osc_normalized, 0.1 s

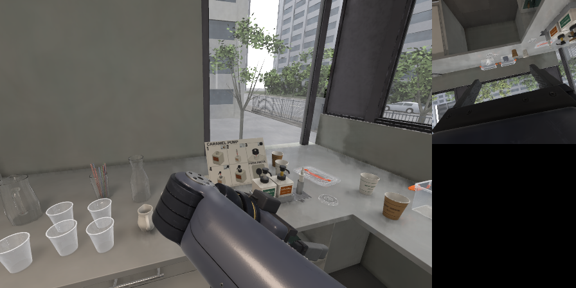R 334 196 368, 68 -53 -50, 60 80 -4, 110. Base. Head 26 18. Camera 22 196 624, 85 42 -31, 45 -90 0

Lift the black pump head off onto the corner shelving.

[0.000, 0.000, 0.000, 0.000, 0.000, 0.000, -1.00, 0.129, -0.045, 0.039, 0.000, 0.000]
